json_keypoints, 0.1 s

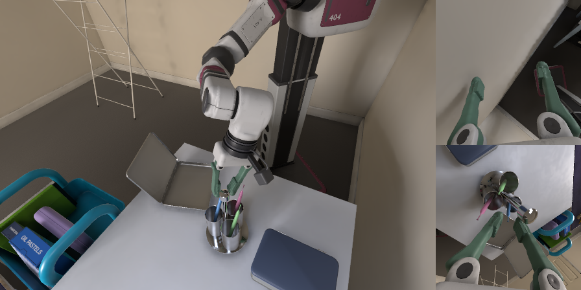R 451 -516 954, 8 -31 -95, 0 -95 31, 22. L 272 288 1285, 45 16 -88, 4 -99 -16, 100. Camera 724 -584 1376, -69 16 -70, 28 96 -6
{"right": {"points": [441.1, -479.0, 1067.8, 451.2, -496.2, 947.6, 451.3, -536.5, 960.9]}, "left": {"points": [218.4, 268.4, 1390.3, 274.8, 229.0, 1275.1, 270.1, 347.3, 1294.8]}}

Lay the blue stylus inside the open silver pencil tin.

{"right": {"points": [442.5, -486.9, 1044.5, 454.1, -504.4, 924.4, 454.1, -544.6, 937.8]}, "left": {"points": [218.6, 268.1, 1390.3, 275.0, 228.7, 1275.1, 270.3, 347.0, 1294.9]}}
